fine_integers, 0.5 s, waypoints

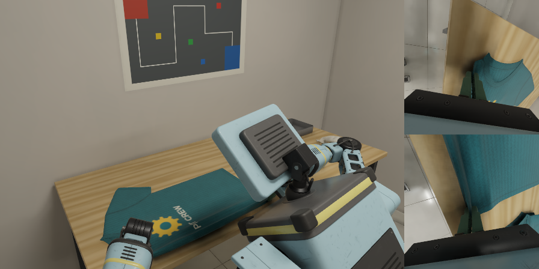R 438 -239 28, 42 -4 -91, 90 -6 42, 4. L 485 389 27, 42 -3 -91, 91 -7 42, 4. Base. Camera -222 652 779, 72 -57 -39, -62 -78 -2
43806,-23889,2773,20319,19048,4143,391,48522,38876,2694,20487,19014,4175,431,0,0,0

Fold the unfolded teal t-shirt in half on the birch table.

43902,-23867,2680,20381,19071,4228,3728,48525,38928,2800,20490,19015,4173,3886,-2,0,0
